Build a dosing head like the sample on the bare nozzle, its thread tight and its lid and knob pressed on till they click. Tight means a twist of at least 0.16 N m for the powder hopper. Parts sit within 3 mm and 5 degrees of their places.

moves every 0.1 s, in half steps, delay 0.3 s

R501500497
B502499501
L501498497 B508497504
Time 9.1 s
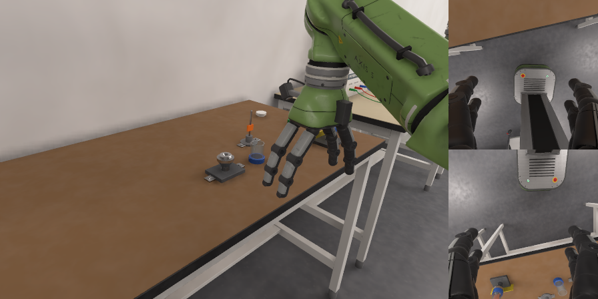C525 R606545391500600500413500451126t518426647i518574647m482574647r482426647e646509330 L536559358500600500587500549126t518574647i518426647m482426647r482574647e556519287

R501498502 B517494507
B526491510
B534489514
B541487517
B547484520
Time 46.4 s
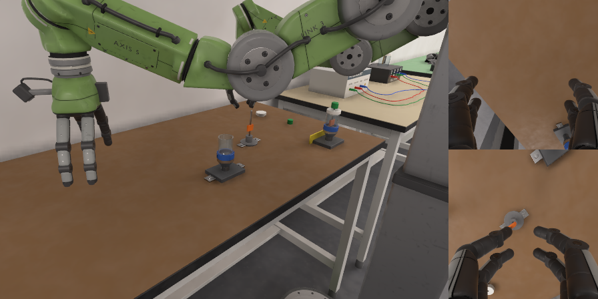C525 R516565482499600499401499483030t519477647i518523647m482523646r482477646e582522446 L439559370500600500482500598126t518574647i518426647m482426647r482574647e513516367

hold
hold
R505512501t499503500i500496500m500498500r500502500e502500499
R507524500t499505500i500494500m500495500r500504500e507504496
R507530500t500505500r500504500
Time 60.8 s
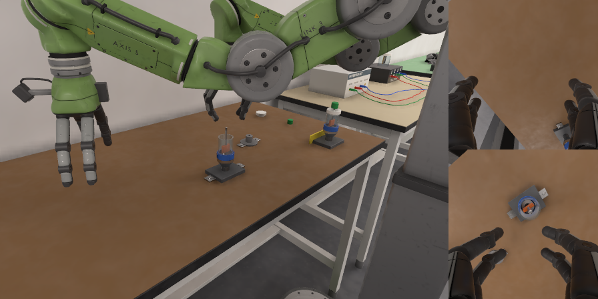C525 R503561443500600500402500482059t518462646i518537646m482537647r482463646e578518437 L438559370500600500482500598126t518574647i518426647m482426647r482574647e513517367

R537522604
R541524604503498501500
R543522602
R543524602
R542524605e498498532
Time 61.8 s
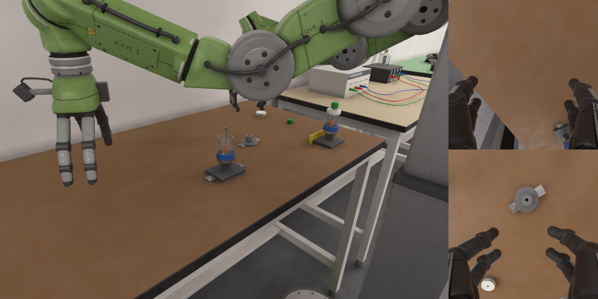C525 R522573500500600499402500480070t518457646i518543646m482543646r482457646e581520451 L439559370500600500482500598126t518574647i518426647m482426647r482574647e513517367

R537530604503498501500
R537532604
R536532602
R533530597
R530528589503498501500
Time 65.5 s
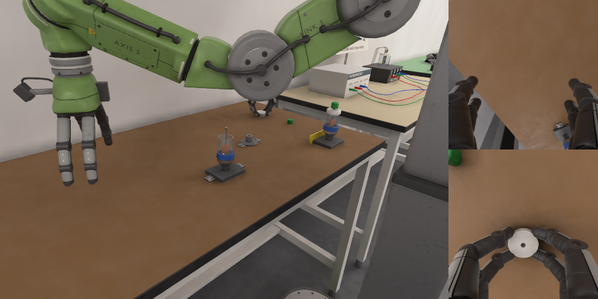C525 R540597555500600500403500477023t519481645i518520645m482520645r482481645e574510489 L439559371500600500482500598126t518574647i518426647m482426647r482574647e513517367

R497460479
R486456450t499514494i500480492m500480492r500520492
R478462420t499516493i500477490m500477490r500523490
R472464403498500501500t499519492i500474489m500474489r500526488
R469464397i501473488m501472488r501527488
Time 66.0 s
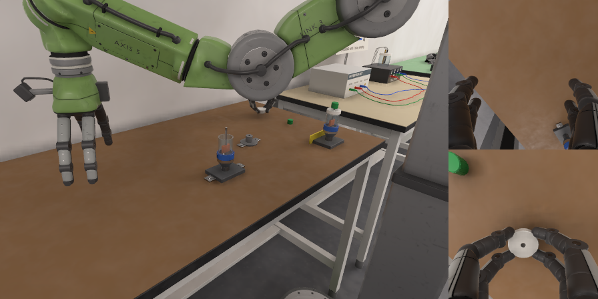C525 R540592552500600500403500477023t519481645i518520645m482520645r482481645e575512486 L439559371500600500482500598126t518574647i518426647m482426647r482574647e513517367

R469466397e509510434 Le498502501
R469466397m501473488
R469468397
R470470396
R468470396
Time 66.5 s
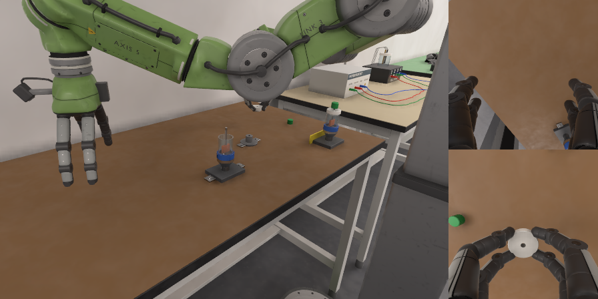C525 R532582526499600501403499477022t519481645i518519645m482519645r482481645e579519466 L439559370500600500482500598126t518574647i518426647m482426647r482574647e513517367

R468470396
R468472396
R466472397
R461472397
R458474399
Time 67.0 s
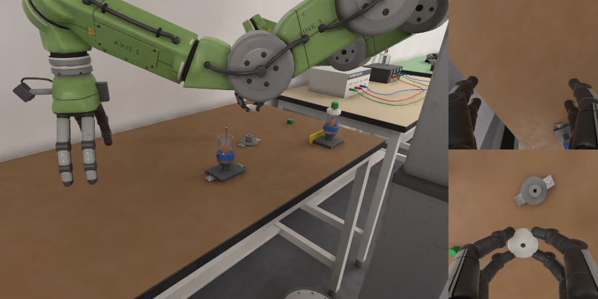C525 R523574499499600501403500477022t519481645i518519645m482519645r482481645e582521451 L439559370500600500482500598126t518574647i518426647m482426647r482574647e513517367

R458476399
R460476398
R464474398i501473487m501473488r501527487
R469474395i501473487m501473488r501527487
R475476393i501473488m501473489r501527488
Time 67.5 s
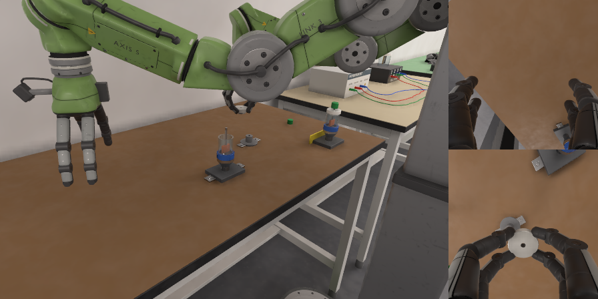C525 R512567472500600501403500477022t519481645i518519645m482519645r482481645e582520443 L438559370500600500482500598126t518574647i518426647m482426647r482574647e513517367

R478478394i501473488m501474488r501527487
R482484396i501473488m501474488r501527487
R484488404i501473488m501474488r501527488
R488492426i501473488m501474488r501527488
R490496448i501473488m501474488r501527487
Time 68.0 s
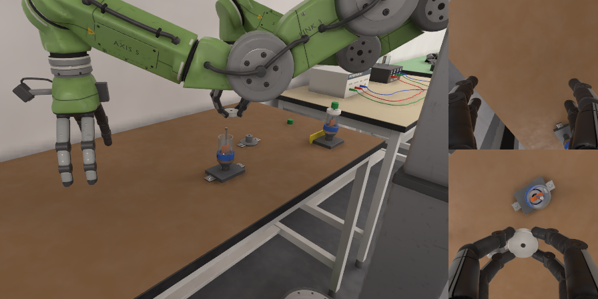C525 R504561444500600501403500477022t519481645i518519645m482519645r482481645e579519438 L439559370500600500482500598126t518574647i518426647m482426647r482574647e513517367

R495498473i501473488m501474488r501527487
Rt499513495i502481493m502482493r502519493
Ri502482493m502483493r502518493
R503498501i502482493m502482493r502518493
Ri502482493m502482493r502518493
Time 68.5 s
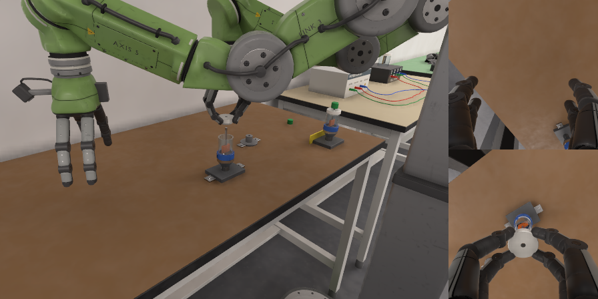C525 R501560429500600500403500477022t519481645i518519645m482519645r482481645e575519433 L438559370500600500482500598126t518574647i518426647m482426647r482574647e513517367

Ri502482493m502482493r502518493
Ri502482493m502482493r502519493
R503500501i502482493m502482493r502519493
Ri502482493m502482493r502518493
Ri502482493m502482494r502519493
R503498501i502482493m502482494r502519493
Ri502482493m502482493r502519492
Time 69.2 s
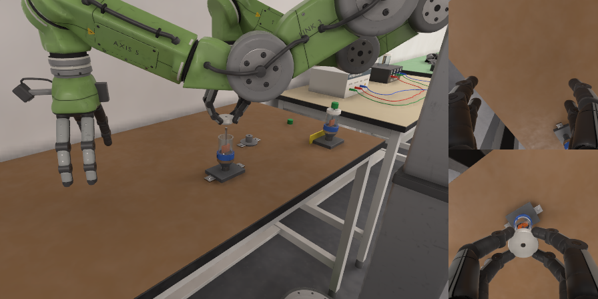C525 R501560429500600500403500477022t519481645i518520645m482519645r482481645e575519433 L438559370500600500482500598126t518574647i518426647m482426647r482574647e513517367

R503504501i502482493m502482493r502519493
R502512503i502482493m502482493r502519493
R502518503i502482493m502482493r502519493
R503518501i502482493m502482493r502519493
R504518500i502482493m502482493r502519493
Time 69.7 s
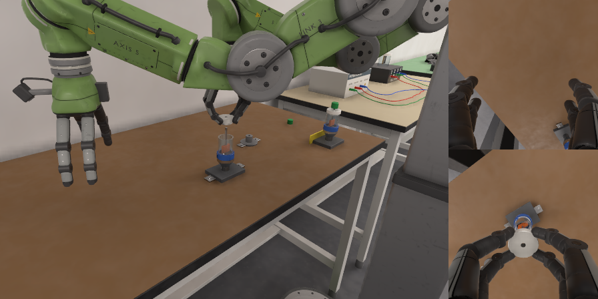C525 R501560430500600500403500477022t519481645i518520645m482520646r482481645e575519434 L438559370500600500482500598126t518574647i518426647m482426647r482574647e513517367

R504520500t498513495i502482493m502482493r502519493
R503522501i502482493m502482493r502519493
R503522501i502482493m502482493r502519493
R503518501t499513495i502482493m502482493r502518493
R502516499i502482493m502482493r502518493
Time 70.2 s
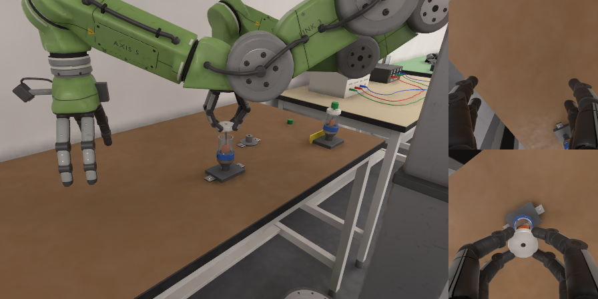C525 R501565430500600500403500477022t519481645i518520645m482520646r482481645e576522434 L438559370500600500482500598126t518574647i518426647m482426647r482574647e513517367

R503514501i502482493m502482493r502519493
R504512500i502482493m502482493r502519493
R503514501502500499500t499515494i502479492m502479492r502522491
R501512502t499514495i502481493m502481493r502519492
R504514502t499515494i502479492m502479492r502522491
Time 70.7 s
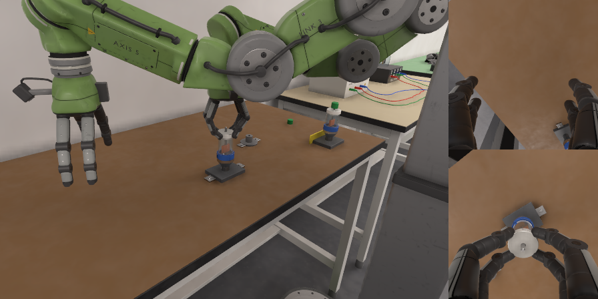C525 R501570430499600500403499477023t519481645i518519645m482519645r482481645e577524434 L439559370500600500482500598126t518574647i518426647m482426647r482574647e513517367

Rt499517493i502476490m502476490r502525489
Rt499520491i502473488m502473488r502527487
Ri502473488m502473488r502527487
Rt499519492i502473488m502474488r502527488
Ri502473488m502474488r502527488
Ri502473488m502474488r502527488
R504508502t499510496i501486495m501486495r501514495
